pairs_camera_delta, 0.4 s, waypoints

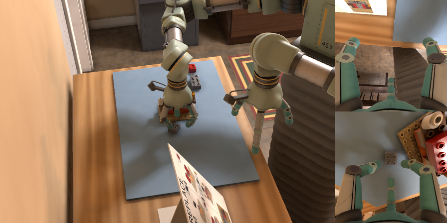R 35 29 1460, 4 74 67, 82 -40 40, 51, tips 0 -33 147, 29 17 147, -29 17 147. L 239 38 1164, 4 74 67, -69 -46 55, 142, tips 0 82 147, 71 -41 147, -71 -41 147. Base. Camera 1066, -4 -74 -67

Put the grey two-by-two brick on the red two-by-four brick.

R: position x=+0 y=+18 z=+18 grip=-7 thumb thumb_x=+0 thumb_y=+4 thumb_z=+0 index index_x=-4 index_y=-2 index_z=+0 middle middle_x=+4 middle_y=-2 middle_z=+0 | L: position x=+0 y=+0 z=+0 rotation rx=+0.0 ry=+0.0 rz=+0.0 | base forward=+0 left=+0 turn_left=+0.0
